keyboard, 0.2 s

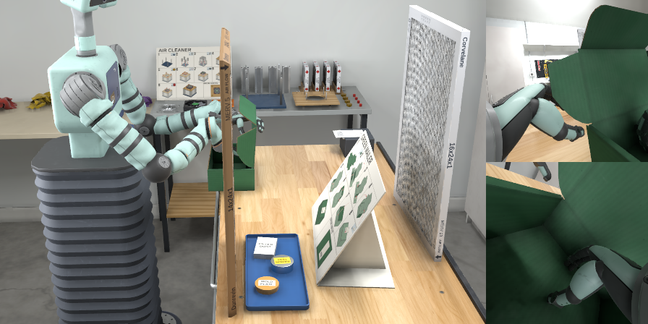R -37 856 1941, 0 100 0, 99 0 13, 55, tips 13 4 105, 18 72 105, 4 71 105. L 22 764 2090, 36 57 -73, -85 53 0, 44, tips 13 -11 105, 18 -68 105, 3 -68 105. Base. Camera 1821, -1 39 92, 100 2 0

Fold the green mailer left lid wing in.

L> a25 r3 w3 i1 j3
